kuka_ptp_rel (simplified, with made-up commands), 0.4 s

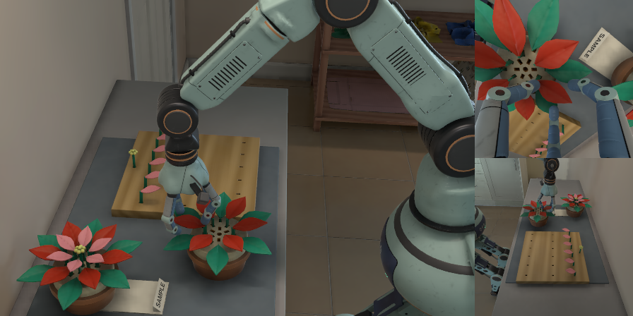R joints -7 27 101 -1 46 6, 470 63 126, -4 0 -100, 100 4 -4, 52, tips 0 -34 146, 29 17 147, -30 17 147. Torso joints 254. Base. Camera 318 1021 976, 5 -81 -59, -100 -7 2

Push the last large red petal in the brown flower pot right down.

PTP_REL {A1 0.13, A2 0.76, A3 -0.01, A4 0.01, A5 -0.73, A6 -0.13}
GRIP(53.2)
